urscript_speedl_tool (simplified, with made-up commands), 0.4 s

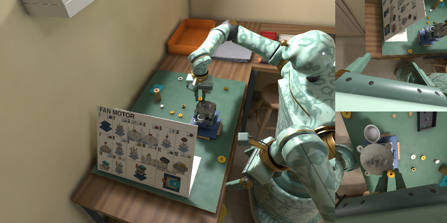R 71 736 782, 0 100 0, -97 0 24, 19. L 140 593 334, -41 86 30, 58 -1 81, 110. Base. Camera 1728, -8 72 69, 99 11 0

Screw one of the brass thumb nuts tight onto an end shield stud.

right: speedl(in_tool([-0.002, 0.001, 0.000, 0.00, 0.00, 2.22]), a=5)
right: rq_move(254)
left: speedl(in_tool([0.000, 0.000, 0.000, 0.00, 0.00, 0.00]), a=5)
left: rq_move(0)
set_base([0.000, 0.000, 0.000])
